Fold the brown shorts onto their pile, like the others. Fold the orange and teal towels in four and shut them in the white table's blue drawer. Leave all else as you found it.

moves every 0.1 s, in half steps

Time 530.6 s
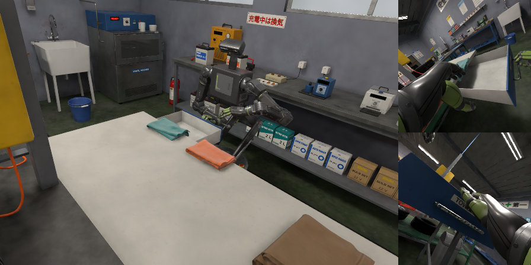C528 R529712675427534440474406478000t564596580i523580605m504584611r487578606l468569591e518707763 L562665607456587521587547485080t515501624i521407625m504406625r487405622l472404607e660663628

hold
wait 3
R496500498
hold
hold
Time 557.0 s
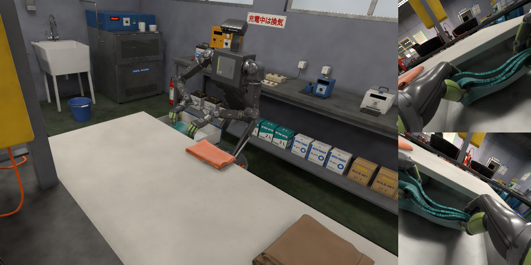C528 R475697647488587453437456435007t515533625i522555625m504556625r487551622l472552609e475651758 L502700618453587486563544564007t516464624i521443626m504442625r487447623l472447609e613675662

R505508506 L508506506
R508514509503500497500 L510512510502500499500
R510518512 L513514513503500497500
R511520514503500497500e501502504 L513516513503500497500
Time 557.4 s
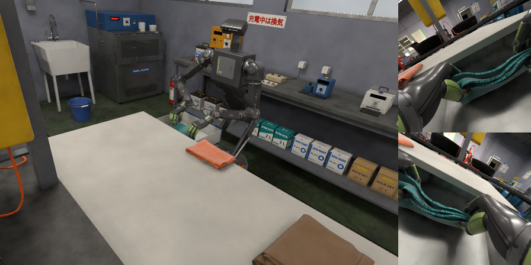C528 R476700649489588454437458435007t515533625i522555625m504556625r487551622l472552609e476652759 L504703620454588487563542565007t516464624i521443626m504442625r487447623l472447609e615675663

R513522513503500497500e501502504 L514518514503500497500
R513520513503500497500 L514518514505500496500
R514520514503500497500 L514516514505500496500
R515522516503500497500 L514516514503500497500e513498503
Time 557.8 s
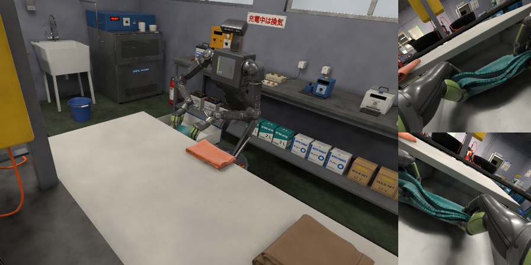C528 R479705652491589456436461434007t515533625i522555625m504556625r487551622l472552609e477653760 L507707623457590490564539566007t516464625i521444626m504442625r487447623l472447609e617675665

R515520516503500497500 L514518514503500497500
R514518514503500497500 L513516513
R513516513 L512514511502500499500
R510512510500500497500 L510510510502500499500
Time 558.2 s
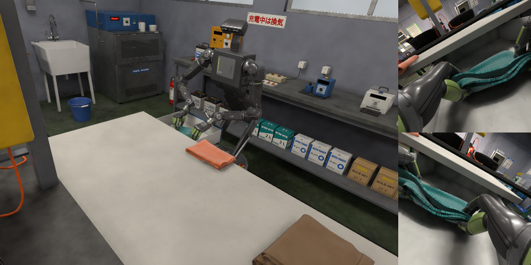C528 R481710655492590458435463433007t515533625i522555625m504556625r487551622l472552609e479655762 L509711626458590491565537567007t516465625i521444625m504442625r487447623l472447609e619675667

R509508508 L509508508
R505504506502500499500 L505504503502500499500
hold
hold
